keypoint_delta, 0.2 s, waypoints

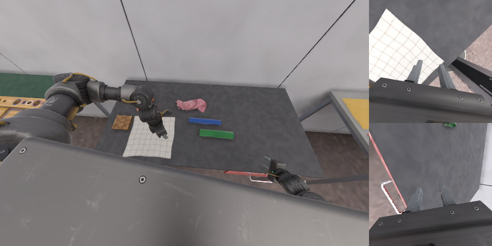R 483 756 165, 4 76 65, 5 -65 76, 42. L -118 651 302, 17 99 -1, 44 -9 -89, 40. Base. Head 12 60. Camera 1623, 0 87 50, 100 0 0

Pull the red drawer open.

R529508463501493513501487508 L500500500 B500500500
